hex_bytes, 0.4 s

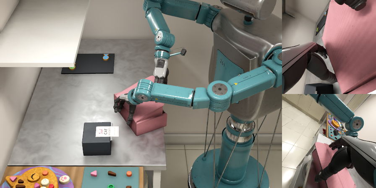R 93 1005 1351, 4 99 -15, -33 -13 -94, 96, tips 15 -12 123, 21 105 124, 4 106 125. L -71 1081 1273, -25 96 -12, 50 2 -86, 76, tips 15 -1 125, 21 -92 126, 4 -92 125. Base. Camera 2015, 0 60 80, 100 0 0

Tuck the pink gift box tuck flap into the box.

77E87A77E67690E7DC0008008008008008008008008008008027FB80280080080034B800800800800800800800800800800800800
